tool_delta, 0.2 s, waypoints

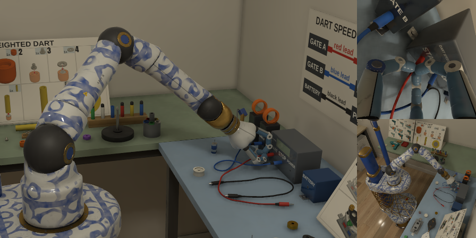R 285 688 1458, 74 65 18, 51 -35 -79, 2, tips 0 -10 132, 3 3 130, -11 6 133. Base. Camera 722, 1 37 93, 100 -3 0

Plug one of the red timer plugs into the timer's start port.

R505503507500500500498t500509494i494495496m512493491 B500500500
